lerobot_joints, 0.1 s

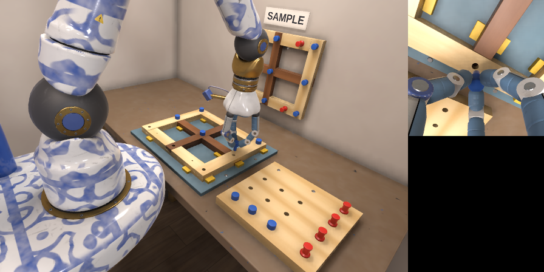R joints 13 18 6 122 -3 40 -5, 428 -50 928, -1 0 -100, 100 -1 -1, 11, tips 0 -13 146, 12 7 146, -13 8 146. Torso joints 537. Base. Camera -27 -411 1276, 59 63 -51, 75 -65 6
{"j1.pos": 13.0, "j2.pos": 18.2, "j3.pos": 5.9, "j4.pos": 122.4, "j5.pos": -2.8, "j6.pos": 39.8, "j7.pos": -4.9, "grip.pos": 8, "thumb_x.pos": 0.0, "thumb_y.pos": -13.1, "thumb_z.pos": 146.1, "index_x.pos": 11.6, "index_y.pos": 6.6, "index_z.pos": 146.0, "middle_x.pos": -12.5, "middle_y.pos": 7.6, "middle_z.pos": 146.0, "t1.pos": 537.4, "forward.pos": 0.0, "left.pos": 0.0, "turn_left.pos": 0.0}

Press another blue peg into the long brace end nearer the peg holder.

{"j1.pos": 13.1, "j2.pos": 19.1, "j3.pos": 5.9, "j4.pos": 122.9, "j5.pos": -2.9, "j6.pos": 38.4, "j7.pos": -5.0, "grip.pos": 0, "thumb_x.pos": 0.0, "thumb_y.pos": 2.8, "thumb_z.pos": 137.5, "index_x.pos": -8.5, "index_y.pos": -4.5, "index_z.pos": 132.6, "middle_x.pos": 8.2, "middle_y.pos": -4.5, "middle_z.pos": 132.4, "t1.pos": 537.4, "forward.pos": 0.0, "left.pos": 0.1, "turn_left.pos": 0.0}
